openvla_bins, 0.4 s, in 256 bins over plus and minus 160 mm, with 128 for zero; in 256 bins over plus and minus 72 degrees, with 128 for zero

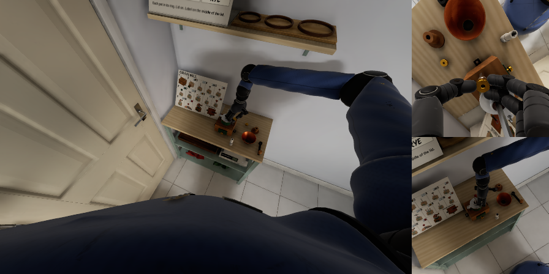R 211 -129 1003, -1 52 86, -90 37 -23, 15, tips 0 -18 158, 15 22 159, -15 17 159. Base. Camera 930, 0 -52 -86

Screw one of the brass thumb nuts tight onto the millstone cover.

127 128 128 128 119 112 31 128 122 130 128 133 130 128 133 129 128 128 128
